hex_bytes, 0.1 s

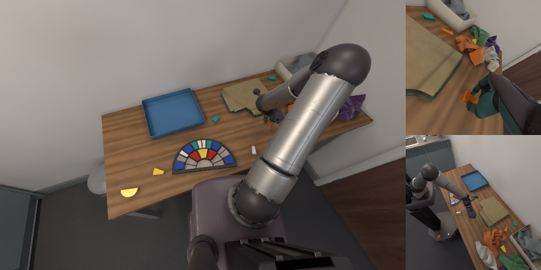R 367 741 515, -1 100 1, 94 1 34, 6, tips 15 32 124, 15 63 125, 6 44 69, -10 40 61, -21 40 55. Base. Camera 804, 0 87 49, 100 0 0

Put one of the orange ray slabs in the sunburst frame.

73F6CB80281A80C9AAFFF8008008008008008008018017EE8018067ED7FF8087F3800800800
